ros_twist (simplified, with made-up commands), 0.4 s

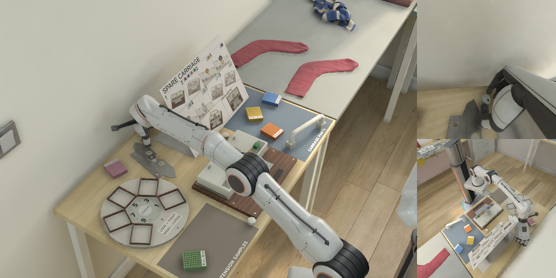R 760 -521 2, -6 -9 -99, 45 -89 5, 18, tips 24 39 155, 24 95 157, 9 62 105, -14 57 94, -30 55 84. Base. Camera 277 847 1391, 12 -71 -70, -98 -19 1

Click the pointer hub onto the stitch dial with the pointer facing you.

twist: {linear: {x: -0.001, y: 0.001, z: -0.013}, angular: {x: 0.00, y: 0.00, z: 0.00}}
gripper: {position: 0.018}
thumb: {thumb_x: 0.000, thumb_y: 0.000, thumb_z: 0.000}
index: {index_x: 0.000, index_y: 0.000, index_z: 0.000}
middle: {middle_x: 0.000, middle_y: 0.000, middle_z: 0.000}
ring: {ring_x: 0.000, ring_y: 0.000, ring_z: 0.000}
little: {little_x: 0.000, little_y: 0.000, little_z: 0.000}
cmd_vel: {linear: {x: 0.000, y: 0.000}, angular: {z: 0.000}}
